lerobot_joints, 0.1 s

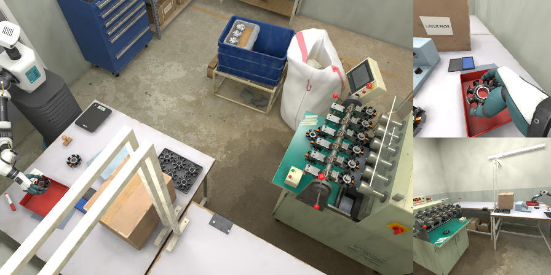R joints 51 47 71 54 -71 26, 636 -531 910, 29 45 -84, 87 -49 4, 79, tips 15 2 125, 21 95 125, 4 97 125, -12 90 121, -27 90 109. Torso joints 222. Base. Camera 1789 -639 2469, -26 46 -85, 87 49 0
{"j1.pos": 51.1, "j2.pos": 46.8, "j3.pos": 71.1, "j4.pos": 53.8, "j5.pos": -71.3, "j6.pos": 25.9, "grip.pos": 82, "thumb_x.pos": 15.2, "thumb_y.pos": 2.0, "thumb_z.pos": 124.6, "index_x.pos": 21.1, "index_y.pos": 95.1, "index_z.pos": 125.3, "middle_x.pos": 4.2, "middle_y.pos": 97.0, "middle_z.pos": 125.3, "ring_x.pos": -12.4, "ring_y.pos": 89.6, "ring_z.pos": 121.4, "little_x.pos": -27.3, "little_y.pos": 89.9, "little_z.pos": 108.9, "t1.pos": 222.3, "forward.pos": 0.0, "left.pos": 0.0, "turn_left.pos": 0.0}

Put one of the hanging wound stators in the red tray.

{"j1.pos": 50.3, "j2.pos": 46.6, "j3.pos": 70.7, "j4.pos": 53.9, "j5.pos": -70.3, "j6.pos": 25.5, "grip.pos": 67, "thumb_x.pos": 18.5, "thumb_y.pos": 60.0, "thumb_z.pos": 109.7, "index_x.pos": 19.0, "index_y.pos": 57.0, "index_z.pos": 122.2, "middle_x.pos": 5.6, "middle_y.pos": 76.1, "middle_z.pos": 124.1, "ring_x.pos": -12.7, "ring_y.pos": 85.4, "ring_z.pos": 121.5, "little_x.pos": -27.6, "little_y.pos": 91.3, "little_z.pos": 108.3, "t1.pos": 222.4, "forward.pos": 0.0, "left.pos": 0.0, "turn_left.pos": 0.0}
